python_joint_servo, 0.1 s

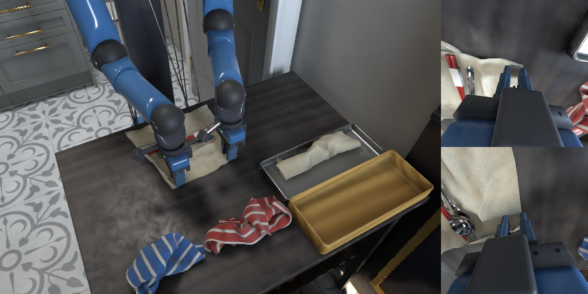R joints -9 20 77 0 -98 -81, 555 -140 18, 0 0 -100, 100 0 0, 24. L joints -22 23 72 0 -96 112, 542 29 17, 0 0 -100, 100 0 0, 19. Torso joints 650. Base. Camera 1104 -284 790, -58 30 -76, 46 89 -1
right.servo_j([-0.158, 0.356, 1.345, -0.001, -1.703, -1.415])
right.gripper.move(0.024)
left.servo_j([-0.383, 0.409, 1.261, 0.000, -1.669, 1.953])
left.gripper.move(0.019)
torso.move(0.650)
base.move(0.000, 0.000, 0.000)

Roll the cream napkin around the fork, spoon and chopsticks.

right.servo_j([-0.160, 0.357, 1.340, -0.001, -1.699, -1.413])
left.servo_j([-0.383, 0.409, 1.260, 0.000, -1.667, 1.953])
left.gripper.move(0.022)
